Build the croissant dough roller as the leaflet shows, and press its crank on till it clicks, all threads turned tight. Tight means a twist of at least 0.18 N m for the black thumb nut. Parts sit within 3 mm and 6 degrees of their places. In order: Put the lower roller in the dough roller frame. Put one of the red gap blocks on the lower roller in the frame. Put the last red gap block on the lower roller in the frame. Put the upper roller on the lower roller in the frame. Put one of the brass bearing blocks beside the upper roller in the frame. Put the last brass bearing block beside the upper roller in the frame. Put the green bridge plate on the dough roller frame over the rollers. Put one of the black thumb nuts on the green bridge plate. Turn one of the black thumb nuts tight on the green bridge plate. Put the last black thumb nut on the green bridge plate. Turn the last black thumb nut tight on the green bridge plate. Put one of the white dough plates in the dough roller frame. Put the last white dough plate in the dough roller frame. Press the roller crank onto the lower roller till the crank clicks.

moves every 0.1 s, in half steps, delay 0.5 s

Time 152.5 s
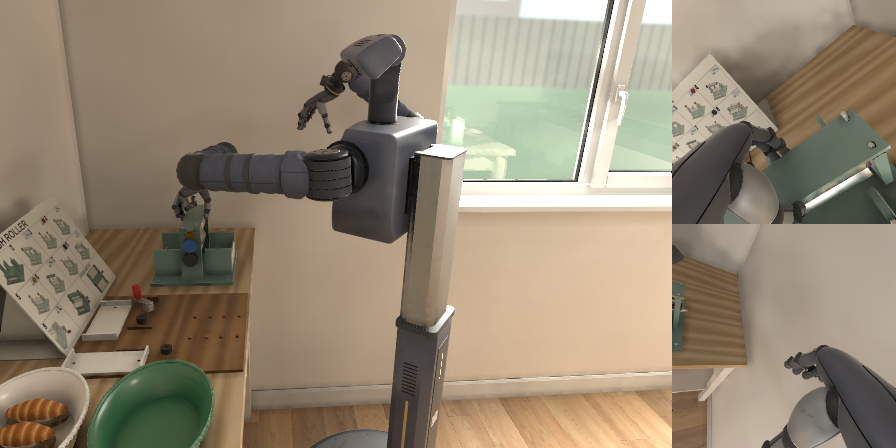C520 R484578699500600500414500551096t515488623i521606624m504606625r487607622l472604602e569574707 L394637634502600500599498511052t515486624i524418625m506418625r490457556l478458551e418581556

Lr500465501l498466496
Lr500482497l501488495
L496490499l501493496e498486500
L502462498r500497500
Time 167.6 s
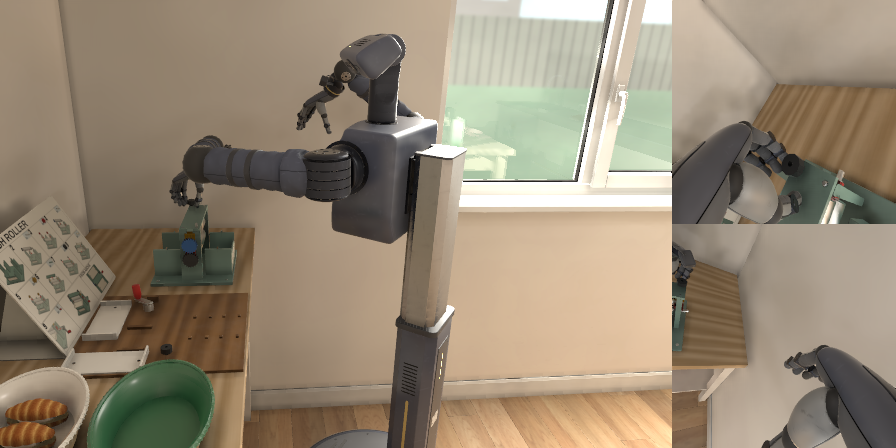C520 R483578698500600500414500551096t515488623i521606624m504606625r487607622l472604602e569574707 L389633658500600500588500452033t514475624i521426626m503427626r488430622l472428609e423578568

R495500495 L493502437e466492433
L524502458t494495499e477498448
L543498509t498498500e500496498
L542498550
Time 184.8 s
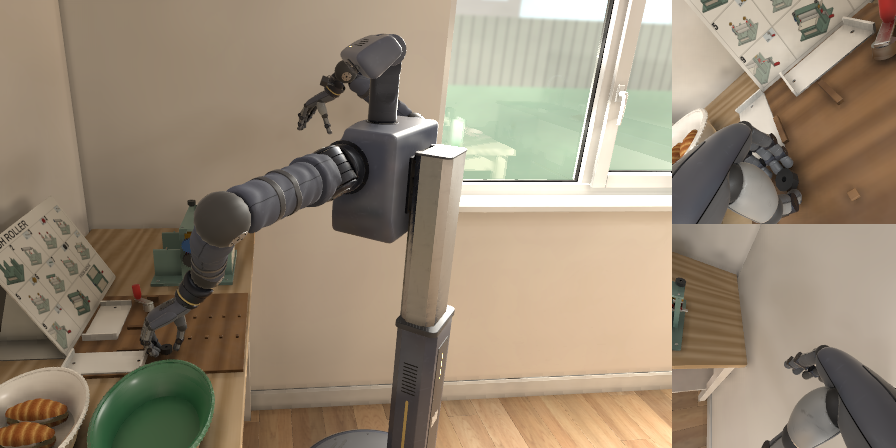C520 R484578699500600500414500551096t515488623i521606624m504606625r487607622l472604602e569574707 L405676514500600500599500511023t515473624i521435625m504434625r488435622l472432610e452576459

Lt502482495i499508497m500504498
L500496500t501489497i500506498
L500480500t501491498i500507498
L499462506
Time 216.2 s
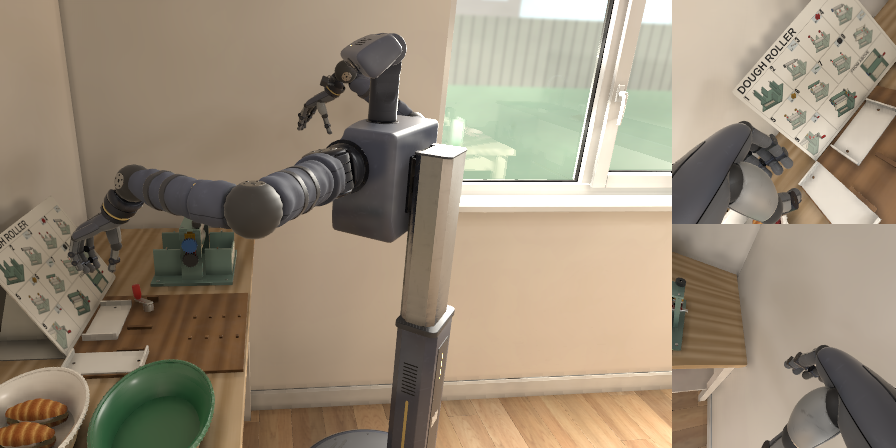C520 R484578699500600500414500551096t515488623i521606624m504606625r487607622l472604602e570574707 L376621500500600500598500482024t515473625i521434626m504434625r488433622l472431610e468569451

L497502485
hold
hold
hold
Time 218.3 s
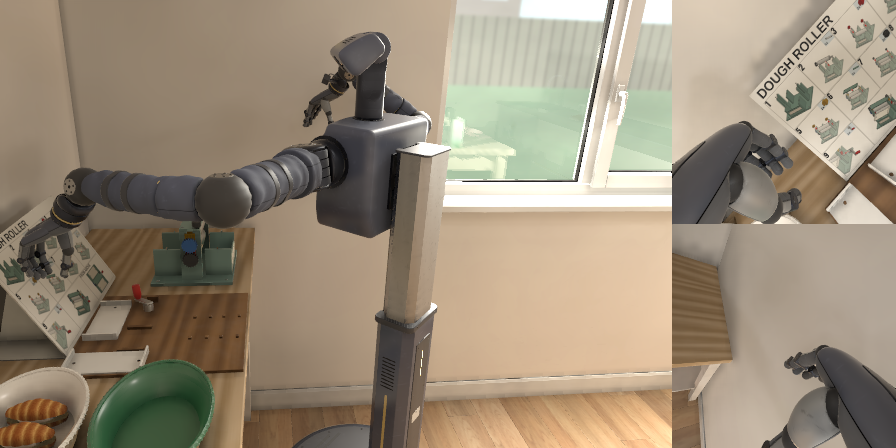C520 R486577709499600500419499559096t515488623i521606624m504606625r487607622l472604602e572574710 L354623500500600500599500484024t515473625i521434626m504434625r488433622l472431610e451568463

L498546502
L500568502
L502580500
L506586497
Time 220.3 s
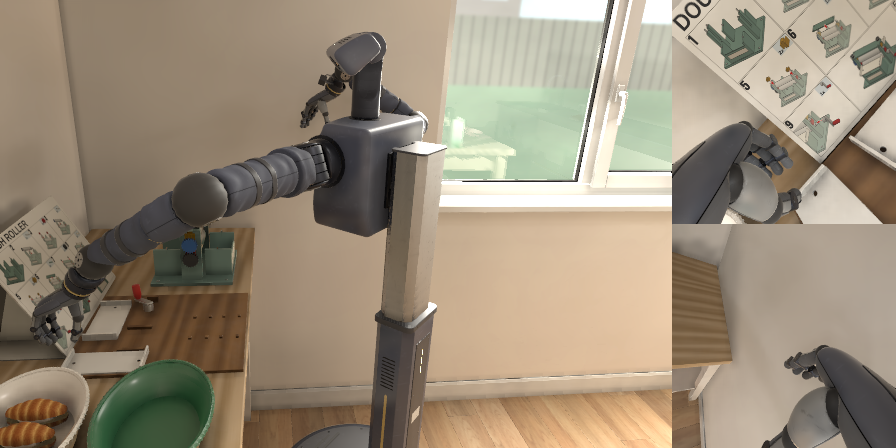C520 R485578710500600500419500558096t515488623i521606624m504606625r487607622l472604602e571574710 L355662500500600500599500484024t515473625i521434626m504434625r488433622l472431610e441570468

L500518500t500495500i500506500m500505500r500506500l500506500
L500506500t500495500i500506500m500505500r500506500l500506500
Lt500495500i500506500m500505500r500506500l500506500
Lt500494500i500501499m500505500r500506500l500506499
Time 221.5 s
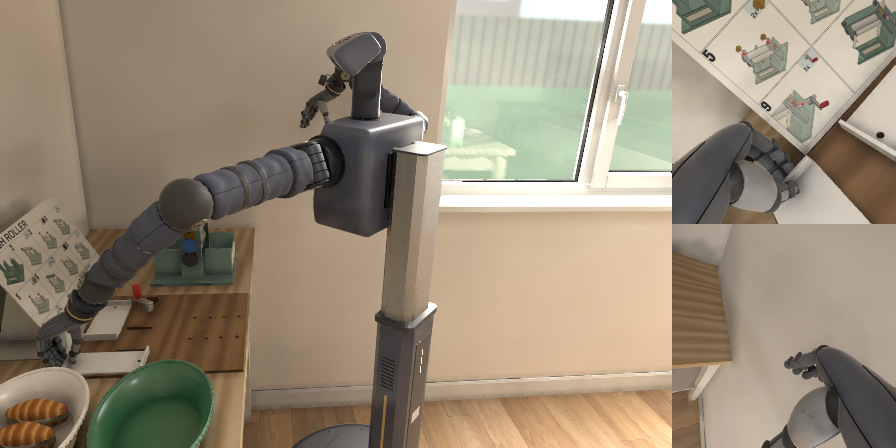C520 R485578710500600500419500558096t515488623i521606624m504606625r487607622l472604602e571574710 L354676501500600500599500485001t516462625i521444625m504448625r487449622l472447609e433575473

L501464506500502500500t503468483i498521490m501508496r501504498
L503456537500510500500i498522490r501503499
L509456572500522500500t503465481i496523489m501508496
L510462594500528498500t504461477i497525487m501510495
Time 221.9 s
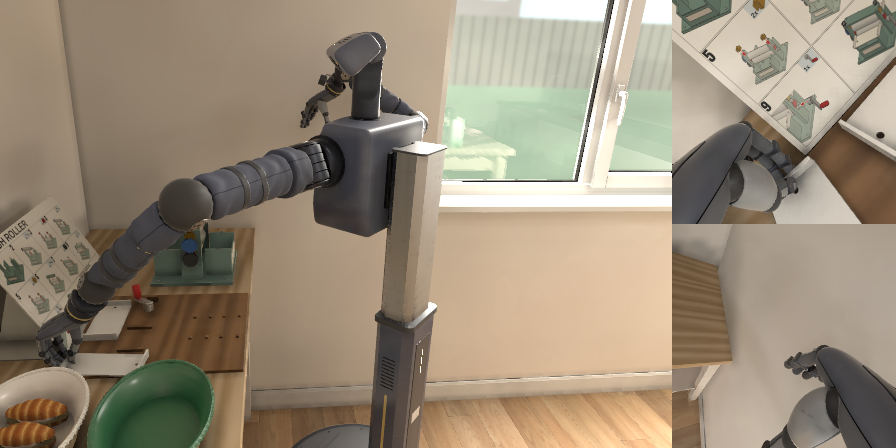C520 R485578710500600500419500558096t515488623i521606624m504606625r487607622l472604602e571574710 L354675501500600500599500485000t516459624i521445626m503447624r487451621l473449609e433574473

L511470600500530498500t505458473i498528485m501511494r501504498
L511474604500530500500t506456471i497529484
L511476602500530500500
L511476602500530498500m502511494
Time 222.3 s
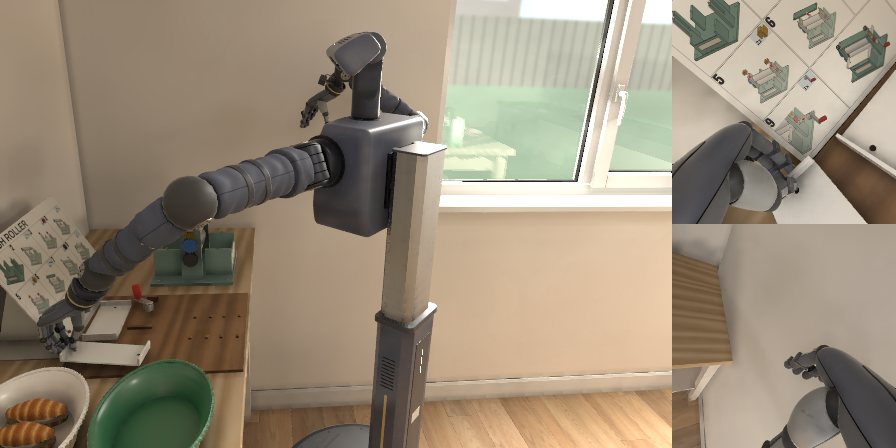C520 R485578710500600500419500558096t515488623i521606624m504606625r487607622l472604602e571574710 L355667508499600500597501477000t516460624i521444626m504448624r488452621l473450609e436573471

L511474602500530498500
L511474604502530500500
L511476604502530500500
L509476602500532500500e459506539
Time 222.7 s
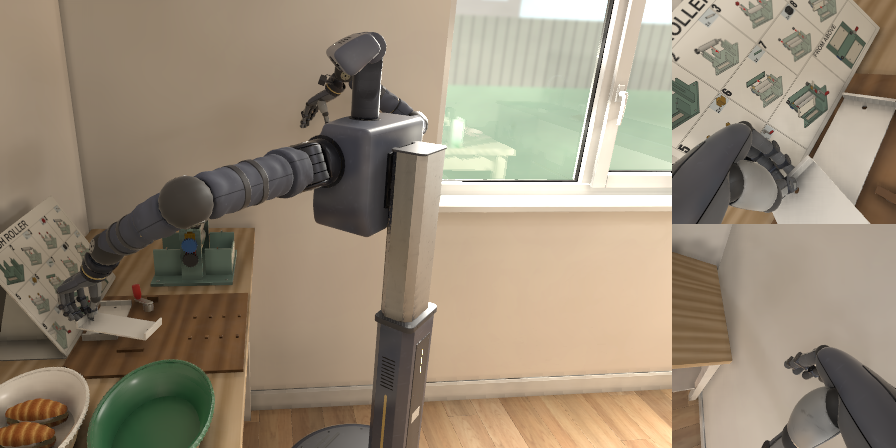C520 R485578710500600500419500558096t515488623i521606624m504606625r487607622l472604602e571574710 L357661531500600500590500456000t516459624i521445626m503448624r488452621l473450609e432574474

L511476602500532500500t505457472i498530484e454500546
L511476602500530500500e455502551
L511476602500530500500
L511476602500530498500
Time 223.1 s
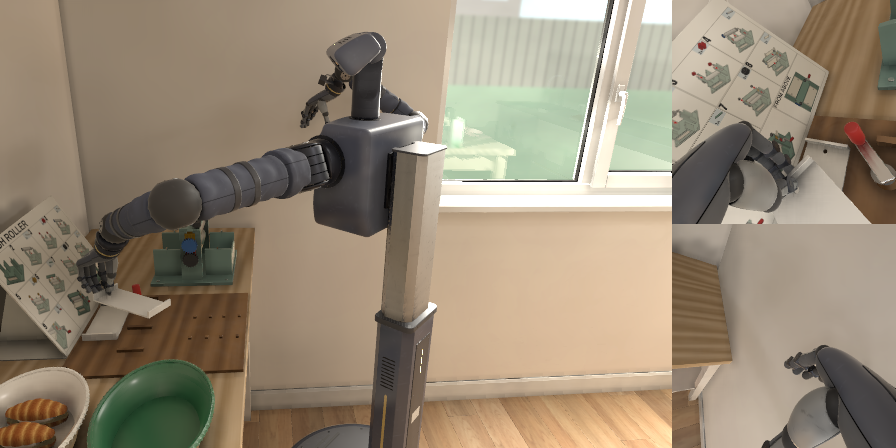C520 R485578710500600500419500558096t515488623i521606624m504606625r487607622l472604602e571574710 L359655553500600500577500436000t516459624i521445626m504448624r488452621l473450609e425577480

R500500500 L511476602500530498500
L511478602500530500500
L509478602502530502500
L511480602502530500500
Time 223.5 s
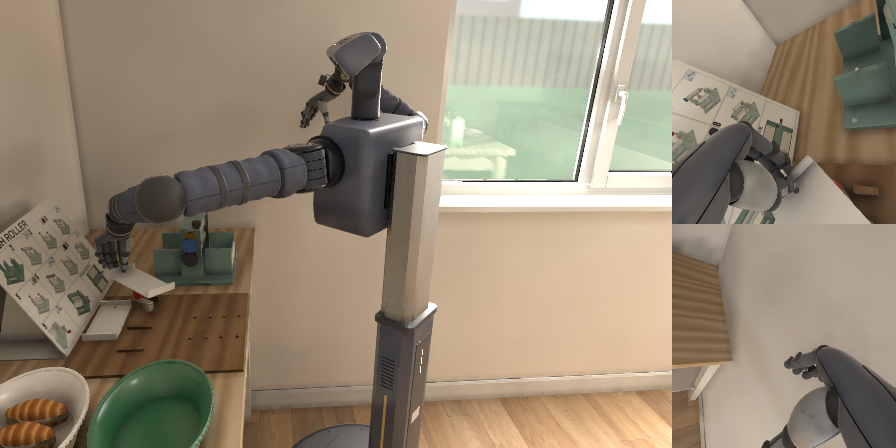C520 R485578710500600500419500559096t515488623i521606624m504606625r487607622l472604602e571574710 L362650576500600500560500420000t516459624i521445626m504448624r488452620l473450609e415578491

L511478604500530500500t504457472i498530483r500502499
L511480602500530500500e472500591
L511480602500530500500
L511480602500532500500
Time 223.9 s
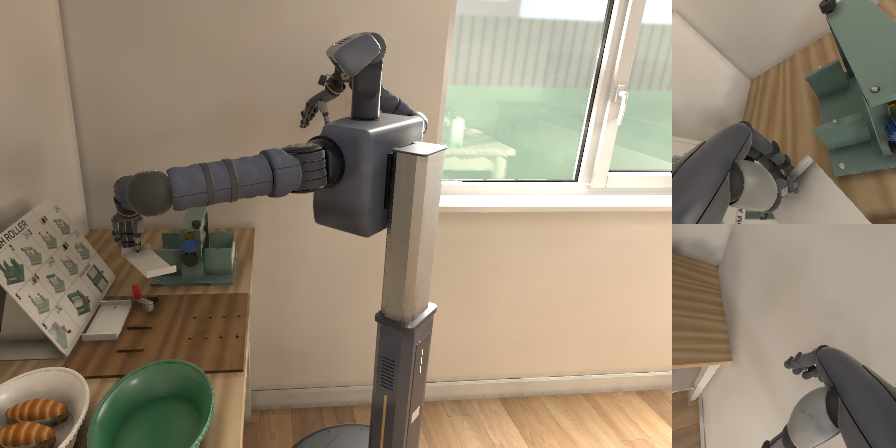C520 R485578710500600500419500558096t515488623i521606624m504606625r487607622l472604602e571574710 L364646598500600500540500408000t516459624i521445626m504448624r488452620l473450609e406579506

L511482602500532500500
L511484604500530500500
L509486602500528502500m501510495r501503499
L509492584502524502500
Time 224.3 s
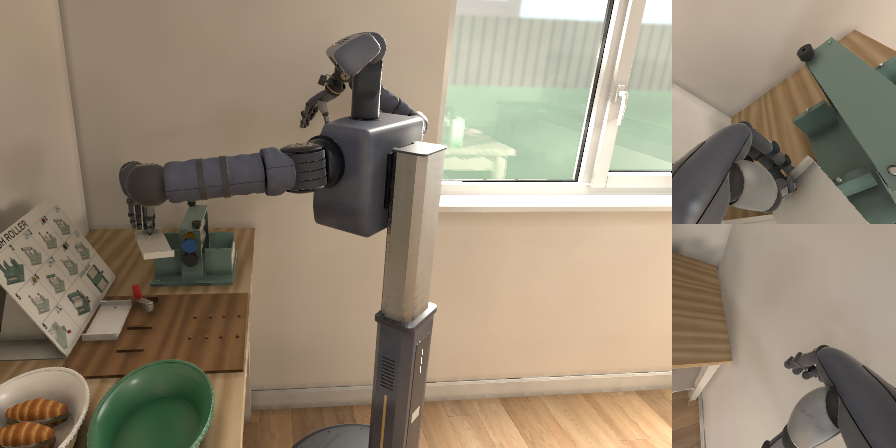C520 R485578710500600500419500558096t515488623i521606624m504606625r487607622l472604602e571574710 L366641621500600500518500402000t516460624i521445626m504448624r488451621l473450609e400580526

L506498559502518500500e512500578
L502500531500510500500e510496544
L501498508
hold
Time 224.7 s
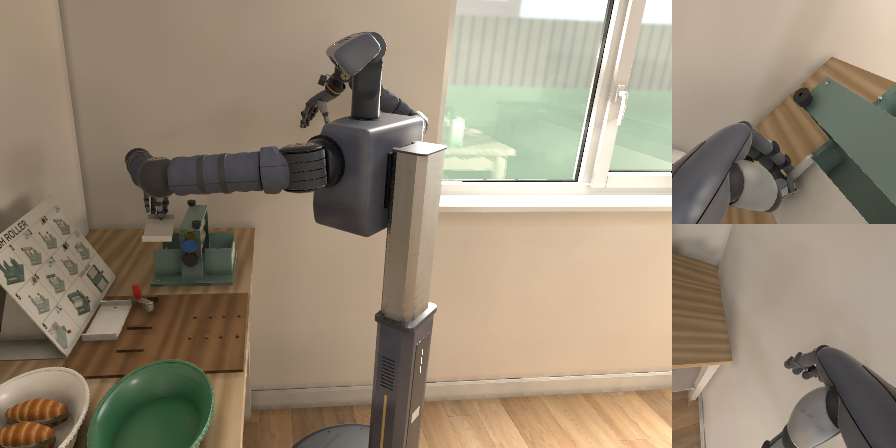C520 R485578710500600500419500559096t515488623i521606624m504606625r487607622l472604602e571574710 L368638644501600500494500400000t516460624i521445626m504448624r488451621l473450609e400583550

hold
hold
hold
L508514501496498499500
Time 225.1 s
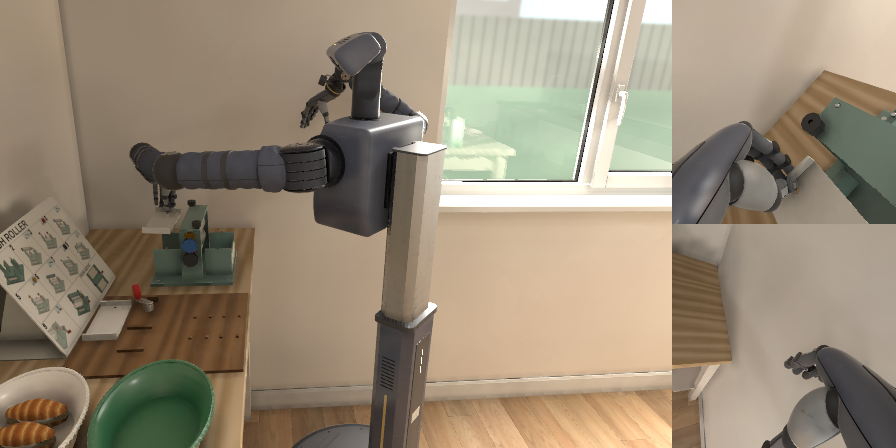C520 R485578710500600500419500558096t515488623i521606624m504606625r487607622l472604602e571574710 L369638652500600501485501401000t516460624i521445626m505448625r488451621l473450609e402583561

L514530502494496497500
L518538502497496496500
L514536502497496496500
L512532502
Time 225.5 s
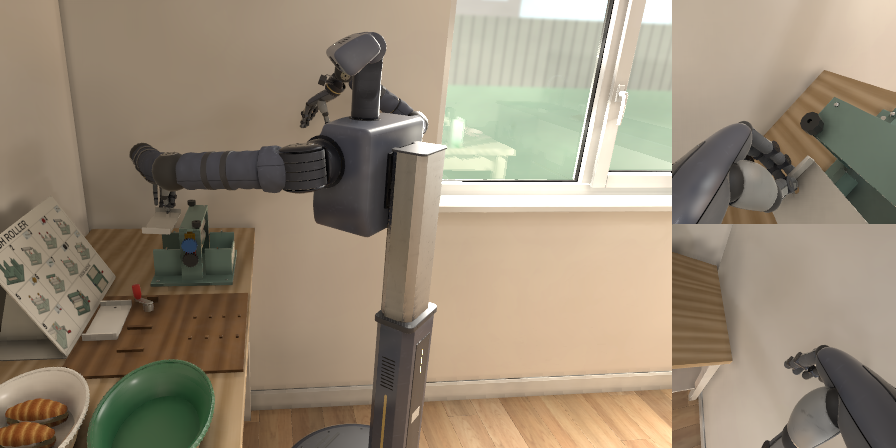C520 R485578710500600500419500558096t515488623i521606624m504606625r487607622l472604602e571574710 L369638652500600501485501401000t516460624i521445626m505448625r488451621l473450609e402583560

L508528501
L506528501
L504524501t504458473i497531482m500510495r500504498
L504520501
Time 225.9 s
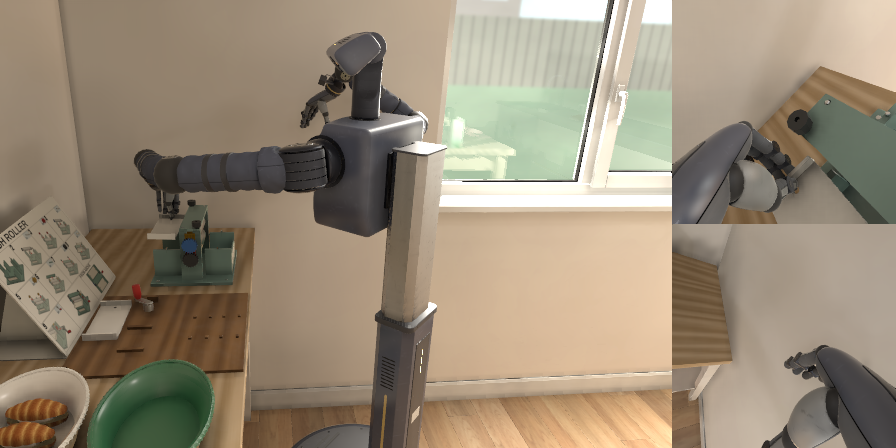C520 R485578710500600500419500558096t515488623i521606624m504606625r487607622l472604602e571574710 L373645652503600497488498401000t516460624i521445626m505448625r488451621l473450609e403586561

L500516498
L500510498502496500500
L498504498504492501500
L499502496502492500500
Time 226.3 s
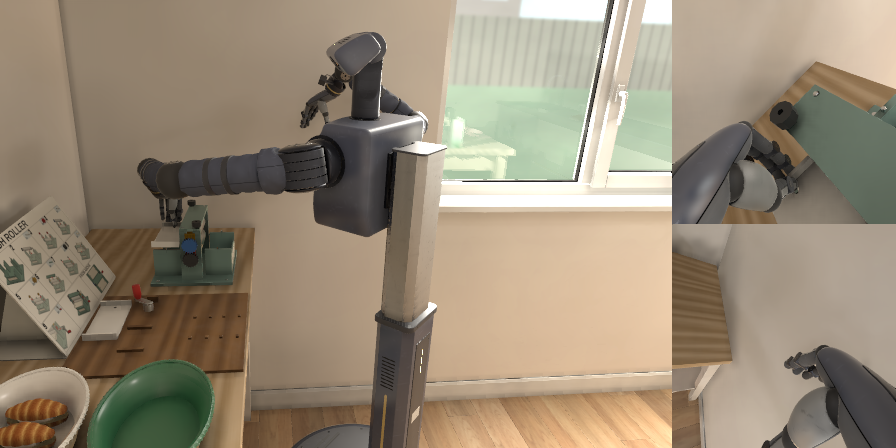C520 R485578710500600500419500558096t515488623i521606624m504606625r487607622l472604602e571574710 L374651653503600497488498401000t516460624i521445626m505448625r488451621l473450609e404589562

L501502494502494500500
L502502496502498500500
L504502497500504500500
L504502497500508500500
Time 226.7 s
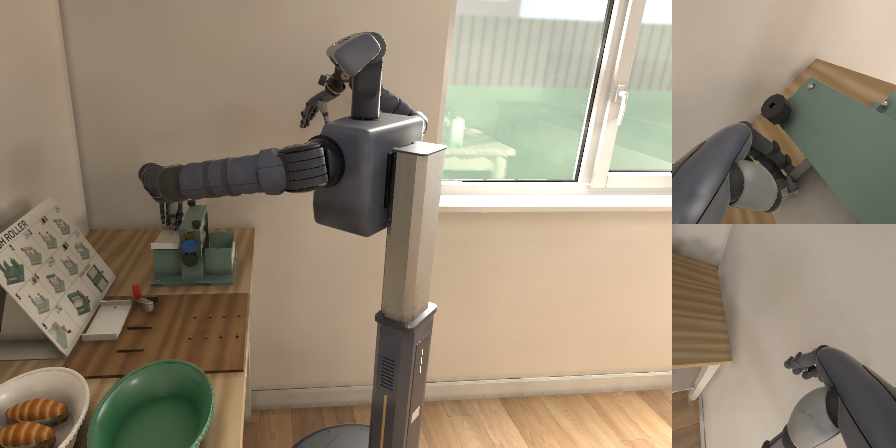C520 R485578710500600500419500558096t515488623i521606624m504606625r487607622l472604602e571574710 L374653653503600499491499400000t516459624i522445626m504448625r487451621l473450609e403591561

L504502499500510500500
L504502501500508500500
L504502501500508498500
L502502500500510498500
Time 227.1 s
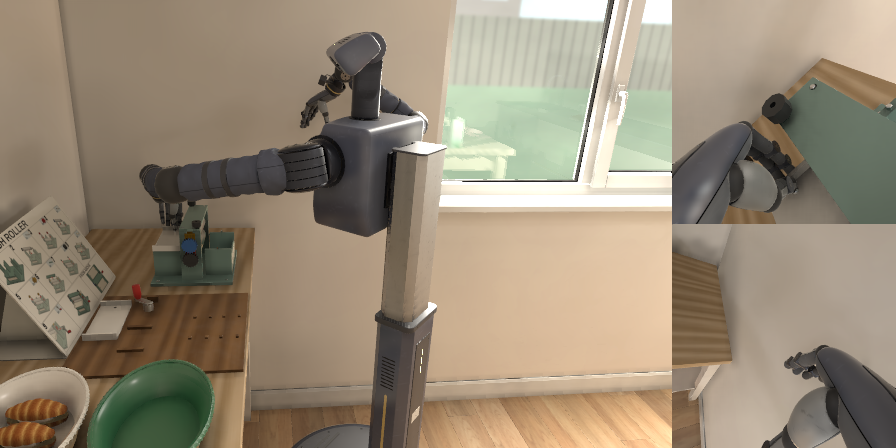C520 R485578710500600500419500559096t515488623i521606624m504606625r487607622l472604602e571574710 L374653653503600500492501400000t516459624i522445626m504447625r487450621l473450609e403591559

L502502500502510500500
L502500498
L502500496500500500500
hold
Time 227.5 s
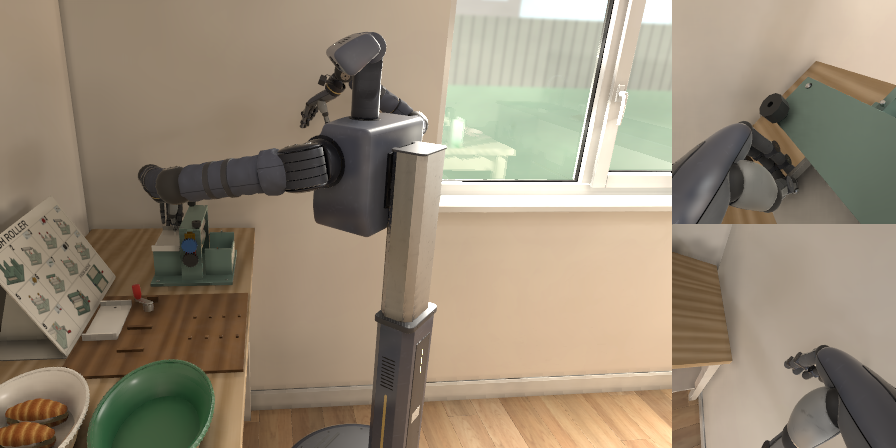C520 R485578710500600500419500558096t515488623i521606624m504606625r487607622l472604602e571574710 L374653653503600501487501401000t516459624i521445626m504448625r487451621l473450609e404592561

L504500497500500500500t503458474i497532481
Le499496496
hold
hold
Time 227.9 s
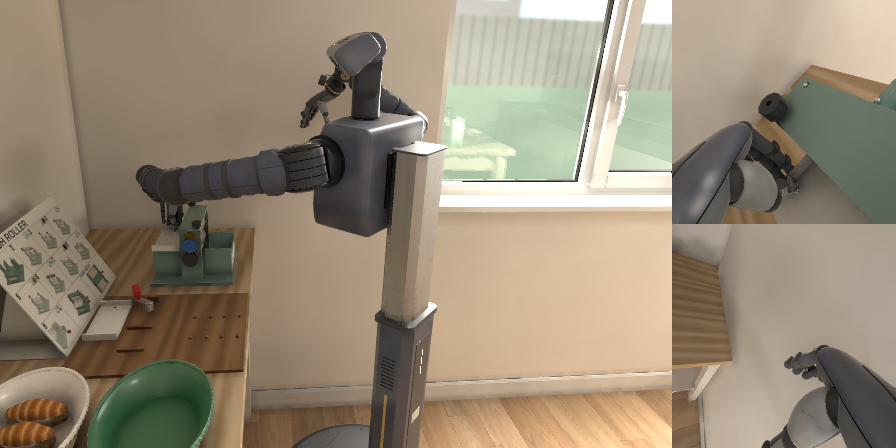C520 R485578710500600500419500558096t515488623i521606624m504606625r487607622l472604602e571574710 L374653653503600502484502401000t516459624i521445626m504448625r488452621l473450609e404592561

L502498498500500500500
hold
hold
hold
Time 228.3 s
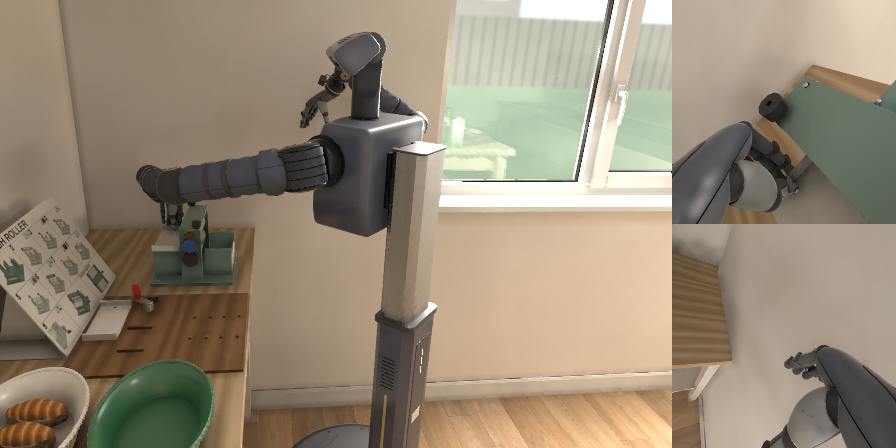C520 R485578710500600500419500558096t515488623i521606624m504606625r487607622l472604602e571574710 L374653653503600502484503401000t516459624i521445626m504448625r487452621l473450609e404592560

L500498498500500500500
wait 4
Lt503459474i497533480m501509495
hold
hold
hold
L502500498t500475489i498519491m500505498r501502499
Lt500498500i500502500m500501500r500501500
L504502497498502500500t500501500i499499500m500499500r500499500l500499500
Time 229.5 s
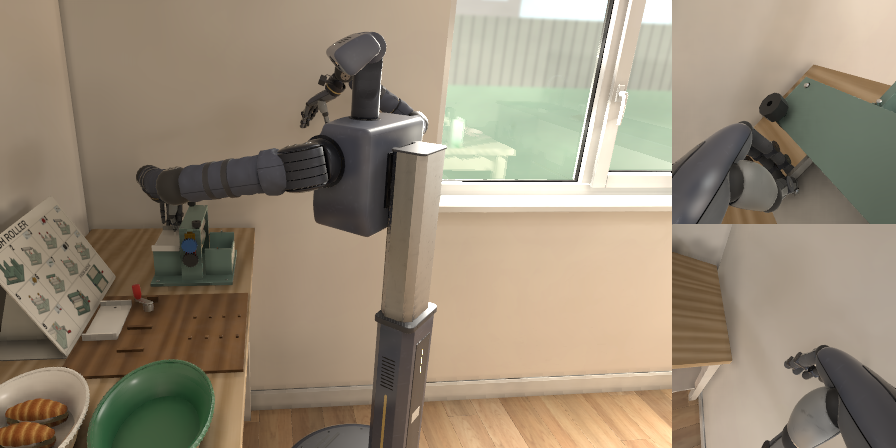C520 R485578710500600500419500558096t515488623i521606624m504606625r487607622l472604602e571574710 L374653653503600503485503401000t516460624i521445626m505448625r487452621l473450609e404592560

Lt499502500i498498500m500497500r500497500l500497500
L504502497t499504499i499497499m500496499r500495500l500495500
Lt499508500i499494499m500493499r499492500l499491500
Lt499516501i499489499m499487500r500483500l499487500
Lt499519501i499491499l500486500
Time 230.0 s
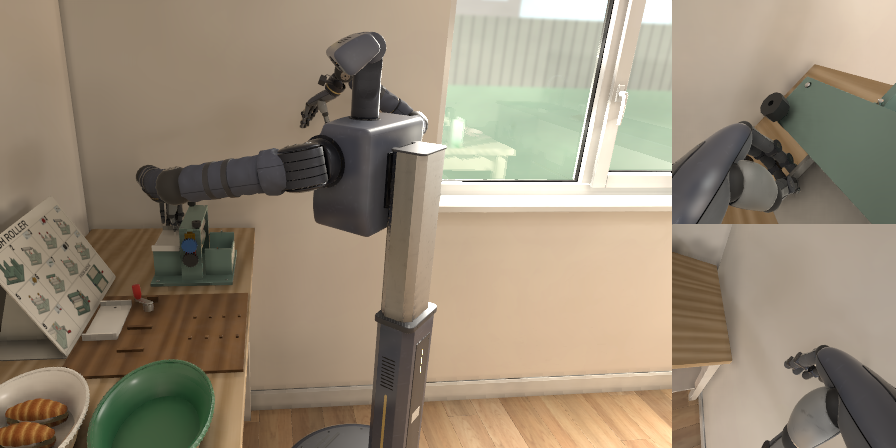C520 R485578710500600500419500558096t515488623i521606624m504606625r487607622l472604602e571574710 L374653653503600503485503401000t518460624i525444626m506448625r488452621l473450609e404592560

Lt499520502i500496500m499494501
Lt499510501r500497501l501495500
Lt500499500i500501500l500498500
Lt500496500
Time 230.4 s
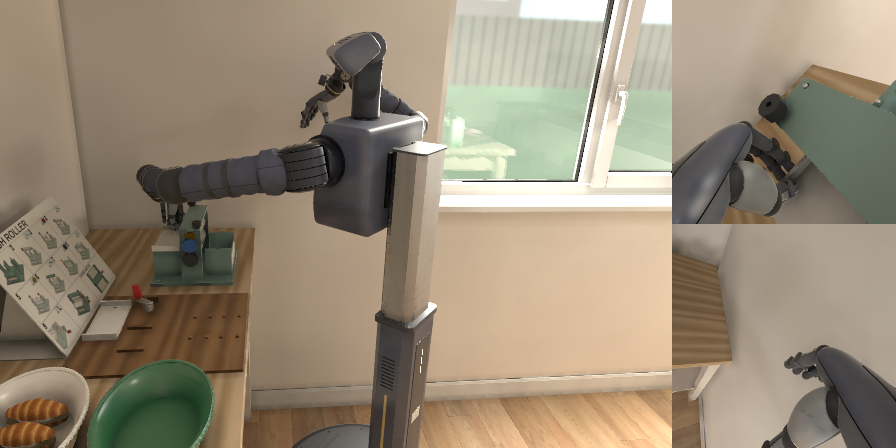C520 R485578710500600500419500558096t515488623i521606624m504606625r487607622l472604602e571574710 L374653653503600502484502401007t516462623i522438626m505441624r487444621l472442609e404592560

Lt500495500
Lt500496500
Lt500496500
hold
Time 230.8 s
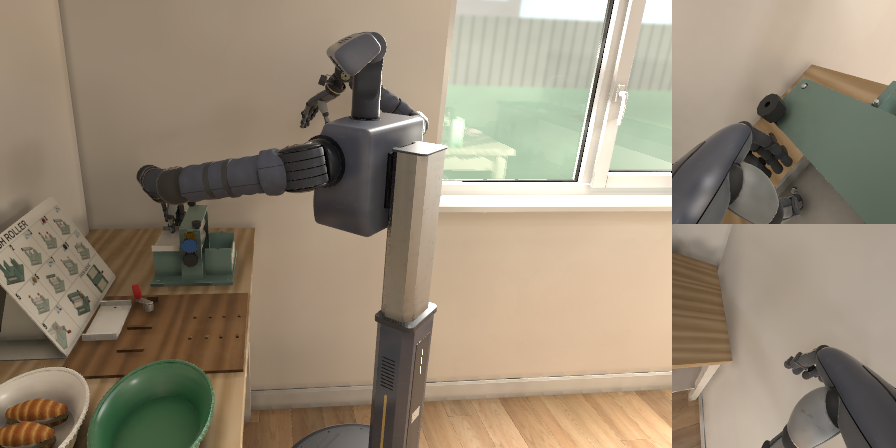C520 R485578710500600500419500558096t515488623i521606624m504606625r487607622l472604602e571574710 L374653652503600502484502401032t515480624i521432625m504432625r487432622l473430609e404592560

hold
hold
L500490500
L500468500
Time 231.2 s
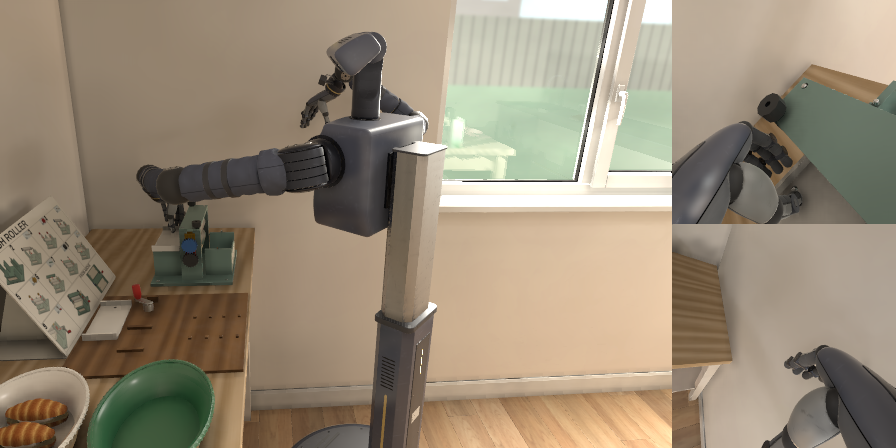C520 R485578710500600500419500558096t515488623i521606624m504606625r487607622l472604602e571574710 L374653652503600502484502401026t515474624i521432625m504432626r487432622l472430609e404592560

L496460481t500498500m500501500r500501500l500501500
L490472440t500494498i500503499m500502499
L484488407t500499500i500501500m500501500r500501500
L480496393500500500500t500502500l500501500e488490404
L478500392500498502500
L480500392
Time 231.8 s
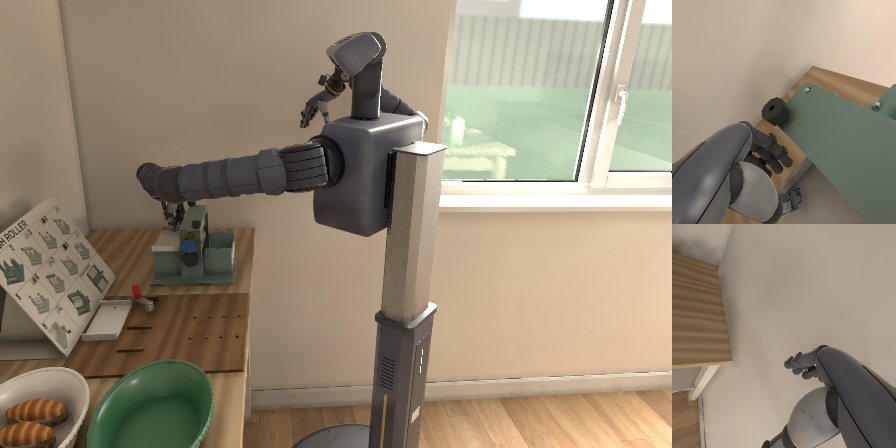C520 R485578710500600500419500558096t515488623i521606624m504606625r487607622l472604602e571574710 L374649652503600502484502401025t515473624i521432625m504432626r487432622l472430609e402589558

L481500395
L482502393498500500500
L482508393498498500500e516490421
L479518394
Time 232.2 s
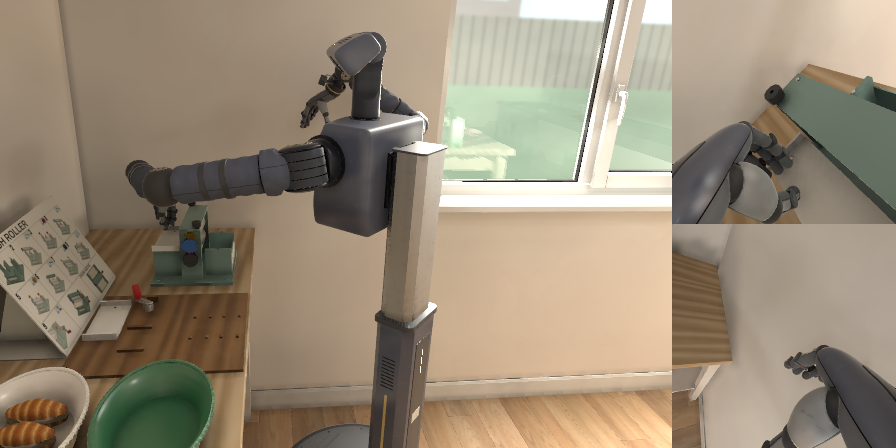C520 R485578710500600500419500558096t515488623i521606624m504606625r487607622l472604602e571574710 L371647635502600502484502401022t515471624i521433625m504433625r487433622l472431609e400588542

L479526396
L481534399498500500500
L481538401498498502500
L483538401
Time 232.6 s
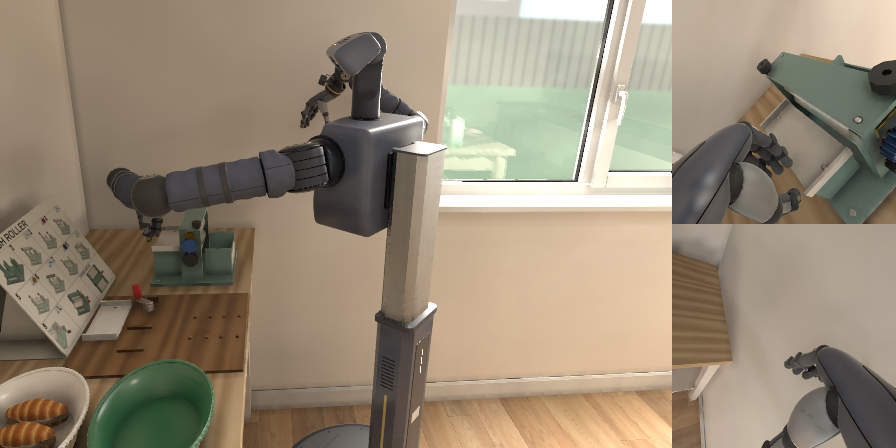C520 R485578710500600500419500558096t515488623i521606624m504606625r487607622l472604602e571574710 L366647609501600501486502401024t515473624i521433625m504433625r487433622l472431609e403587518

L484536407
L485530426
L490524452
L497512479
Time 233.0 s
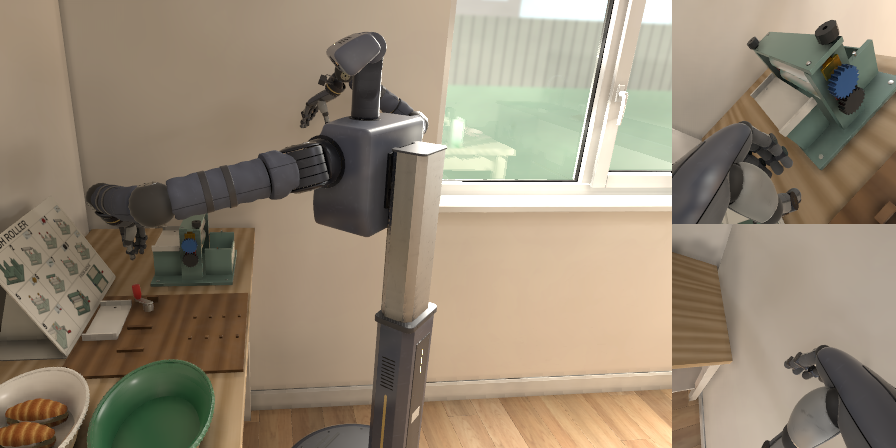C520 R485578710500600500419500558096t515488623i521606624m504606625r487607622l472604602e571574710 L362653586501600501486501401024t515473624i521433625m504433625r487433622l472431609e408588505

Le500492498
hold
hold
hold
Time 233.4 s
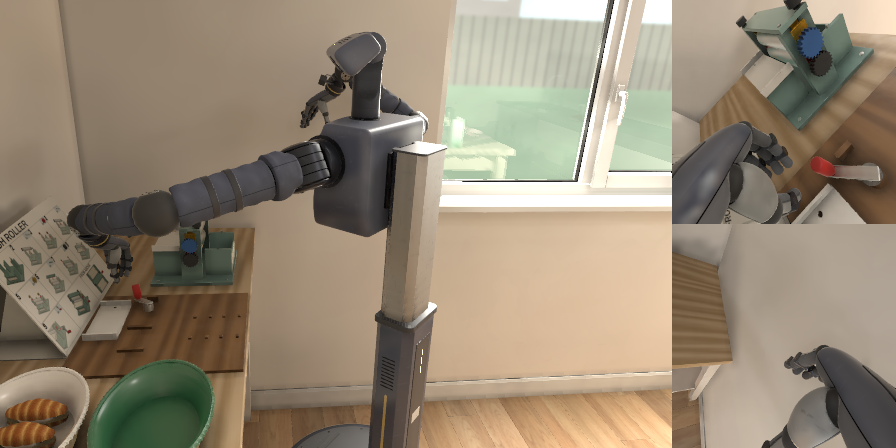C520 R485578710500600500419500558096t515488623i521606624m504606625r487607622l472604602e571574710 L359660568500600501487501401024t515473624i521433625m504433625r487433622l472431609e412589499

L500500500
L500502500
L500518500
L500538502
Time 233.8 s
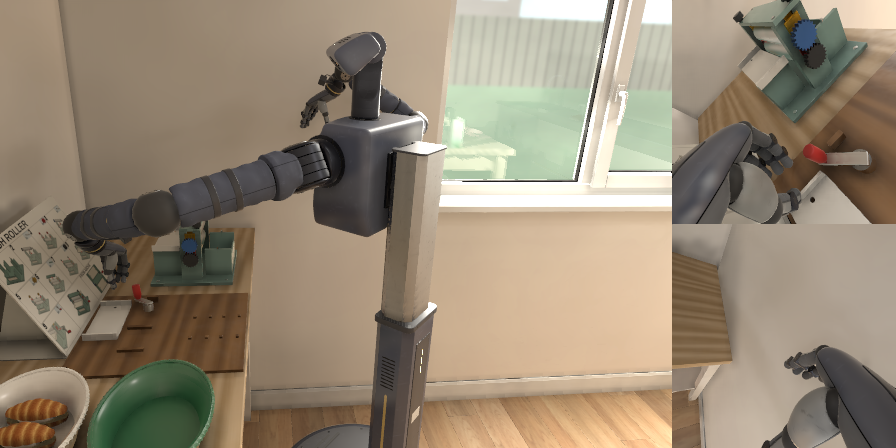C520 R485578710500600500419500558096t515488623i521606624m504606625r487607622l472604602e571574710 L358661567500600501487501401024t515473624i521433625m504433625r487433622l472431609e411588499

L500548502
L500550500500498502500t500498500i500502500m500504500r500504500l500503500
L498544500t500496500i500504500m500505500r500506500l500505500
L500536500i500504500m500505499r500506500l500505500
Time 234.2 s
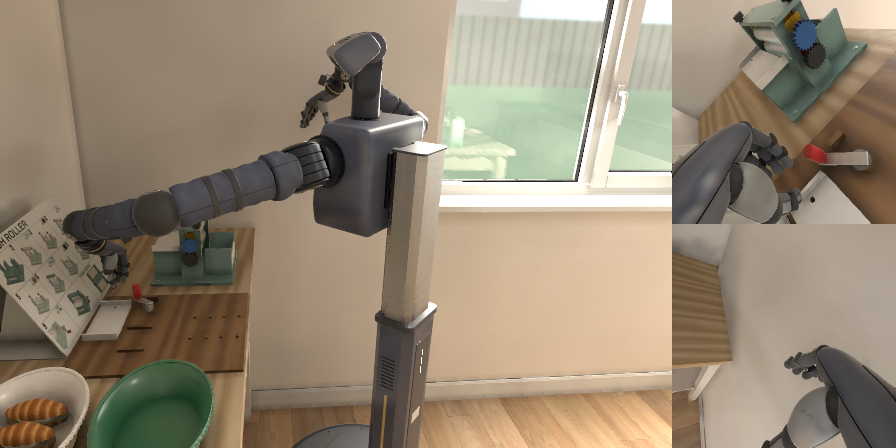C520 R485578710500600500419500558096t515488623i521606624m504606625r487607622l472604602e571574710 L358662567500600500487500401024t515473624i521433625m504433625r487433622l472431609e411589499

L500520500t500497500i500504500m500506499r500506500l500505500
Lt500497500i500504500m500505500r500506500l500505500
Lt500497500i500504500r500506500l500505500
Lt500497500i500504500m500504500r500506500l500505500
